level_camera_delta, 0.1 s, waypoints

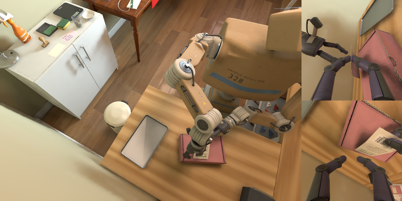R 206 817 90, 8 97 -23, 95 0 31, 26, tips 0 -22 146, 0 21 147. L 265 821 168, -84 19 -50, 2 95 33, 0, tips 0 6 146, 0 -7 146. Base. Camera 1723, -1 90 43, 100 1 0

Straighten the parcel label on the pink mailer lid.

R530525505500498500501t500500500i500500500 L500518496509500500501t500496498i500508496 B500500500
